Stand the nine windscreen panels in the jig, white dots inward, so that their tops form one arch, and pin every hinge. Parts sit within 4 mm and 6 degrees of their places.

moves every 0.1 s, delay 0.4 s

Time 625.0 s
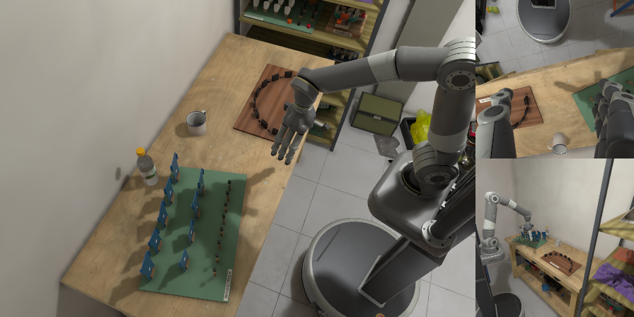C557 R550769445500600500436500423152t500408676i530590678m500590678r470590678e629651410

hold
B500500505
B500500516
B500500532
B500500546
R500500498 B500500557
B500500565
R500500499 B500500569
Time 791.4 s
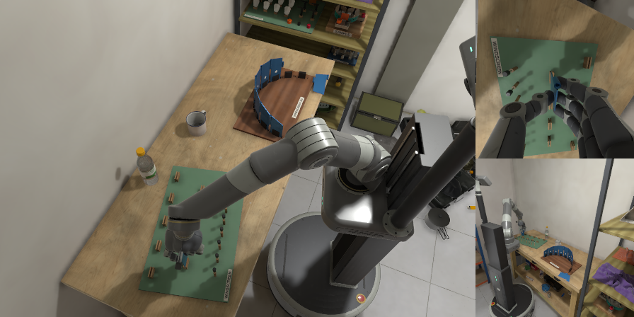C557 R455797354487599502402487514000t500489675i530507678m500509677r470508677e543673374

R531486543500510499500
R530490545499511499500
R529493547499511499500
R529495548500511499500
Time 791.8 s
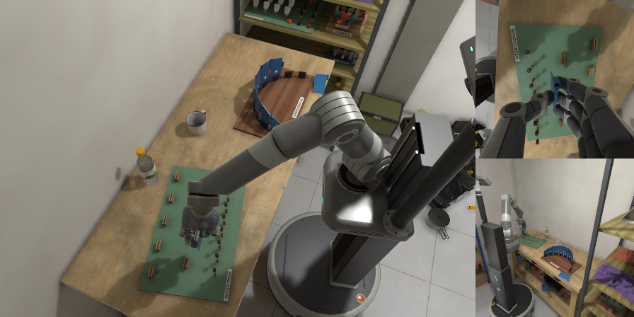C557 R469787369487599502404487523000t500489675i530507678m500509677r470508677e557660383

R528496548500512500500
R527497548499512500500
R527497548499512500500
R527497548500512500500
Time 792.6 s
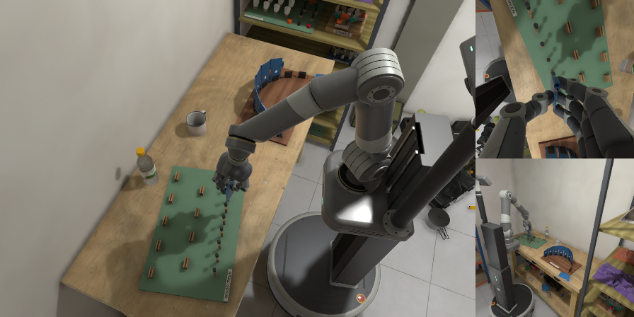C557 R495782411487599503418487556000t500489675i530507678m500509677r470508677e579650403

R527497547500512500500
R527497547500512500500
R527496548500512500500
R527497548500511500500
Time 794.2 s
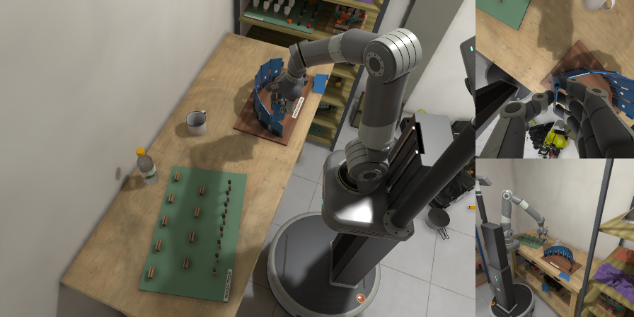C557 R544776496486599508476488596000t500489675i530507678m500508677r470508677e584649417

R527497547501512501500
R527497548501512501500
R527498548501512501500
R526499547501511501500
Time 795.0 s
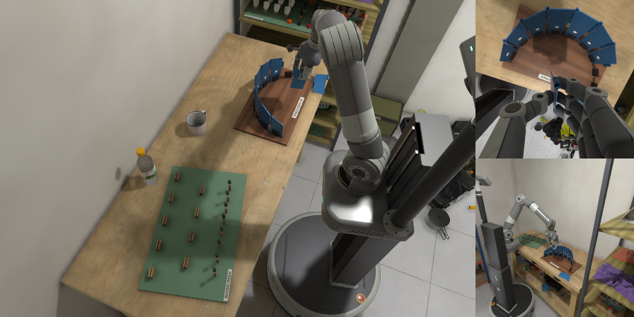C557 R569774539487598513511489599000t500489675i530507678m500508677r470508677e563661443

R515519548501504500500
R510525546501502500500
R507529544
R506529538
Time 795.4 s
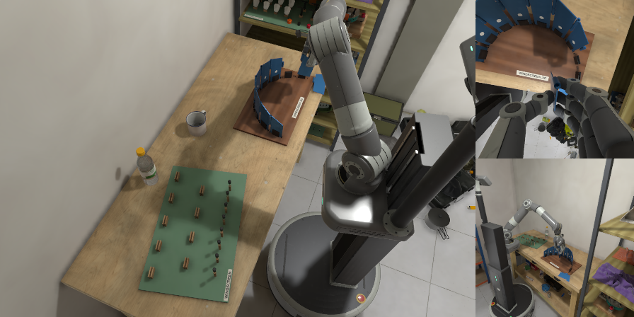C557 R579778561488598514524489596000t500489675i530507678m500508677r470508677e561674463

R504526530
R502520521
R500514512
R499509505
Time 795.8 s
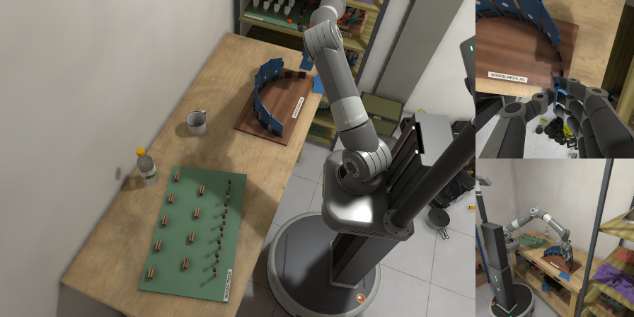C557 R583790580488598514526490596000t500489675i530507678m500508677r470508677e565691481

R499505501
R500503500
R500502500501500500500
hold
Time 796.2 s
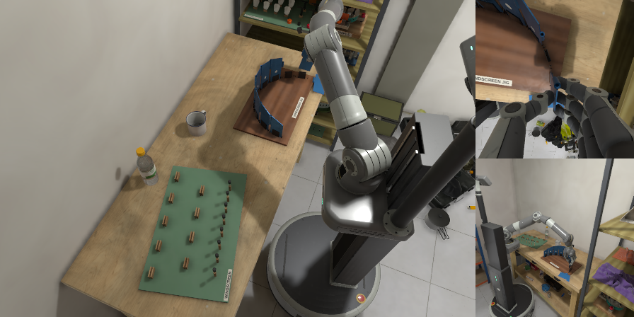C557 R584798587488598514526489596000t500489675i530507678m500508677r470508677e567698486

hold
hold
R499503500500501500500
R499507500
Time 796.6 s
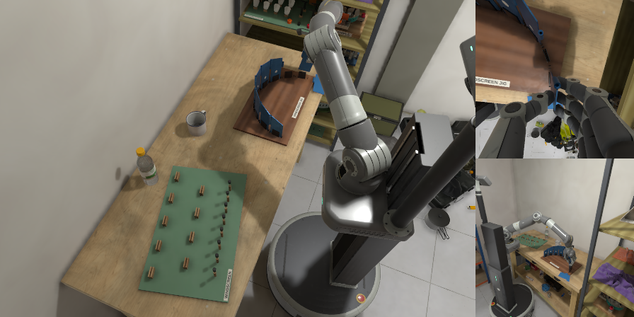C557 R584799587488598516526488596000t500489675i530507678m500508677r470508677e566698486

R498510500500501499500
R498511500
R497513500
R497514501
R498512501
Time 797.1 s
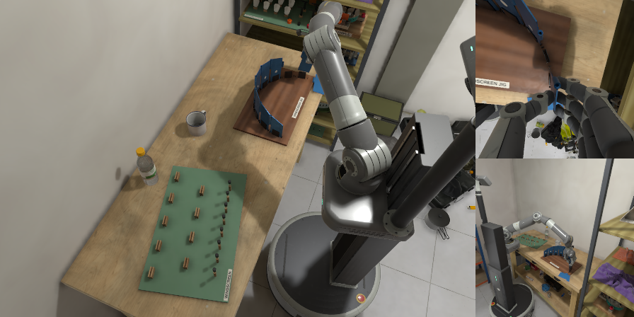C557 R583801587488598516527488596000t500489675i530507678m500508677r470508677e566700487

R500509500
R500505499500500498500
R499502500499500496500
R493504501498500492500
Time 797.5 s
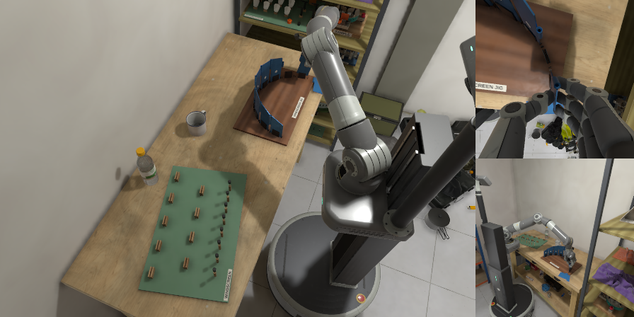C557 R582807587489598516527488595000t500489675i530507678m500508677r470508677e565702488

R489507502498500488500e476521499
R492505502499500491500
R496501501
hold
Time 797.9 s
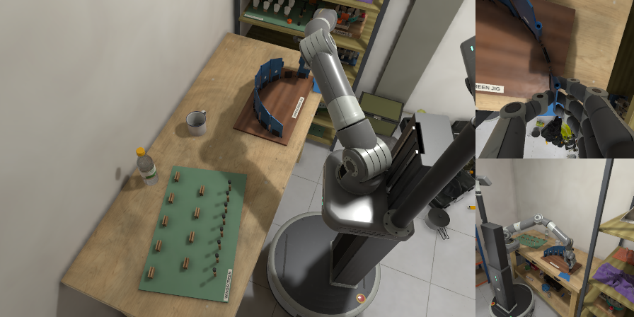C557 R582809587493599514527488596000t500489675i530507678m500508677r470509678e562706488

hold
R500497500
R500492500
R501484500
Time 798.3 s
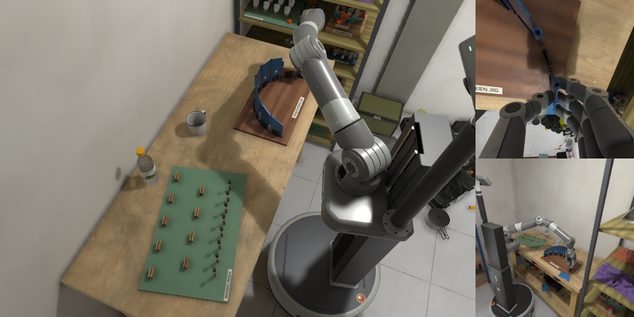C557 R579811588503599513526487596000t500489675i530507678m500508677r470508677e557710488

R500477499
R499473498
R498470497
R495465494
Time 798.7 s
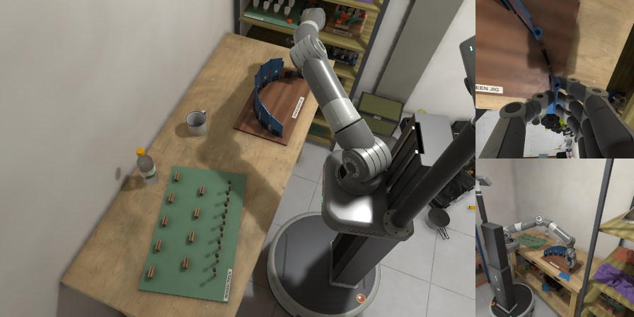C557 R579808588503599513526487596000t500489675i530507678m500508677r470508677e557708487

R493460490499500500500
R489456484499499500500
R486454480499497500500e493474477
R482457475500495500500
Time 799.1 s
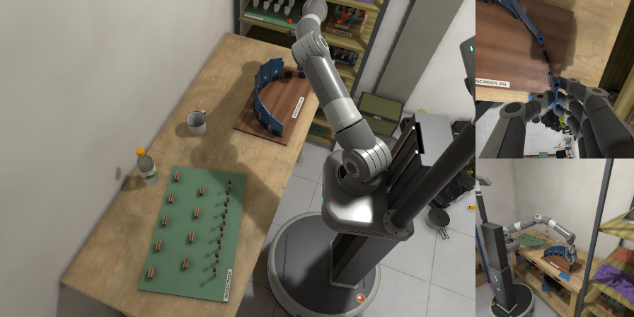C557 R579796587503599513526486596000t500489675i530507678m500508677r470508677e557700483

R478462470500494500500
R474470464499492500500
R471480460499489500500
R469490457499487499500
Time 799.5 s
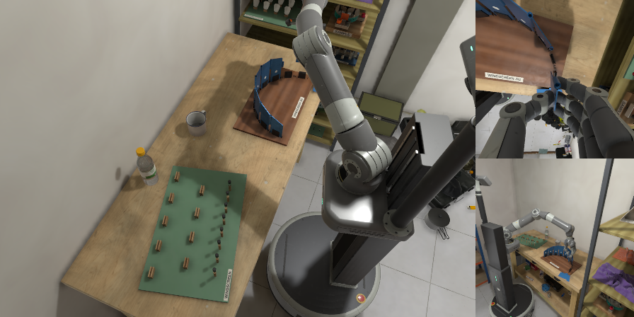C557 R573776580502599513523487596000t500489675i530507678m500508677r470508677e554688472

R468497456499487499500
R468502456499487500500e495481463
R469506456499486500500
R468508456499486499500
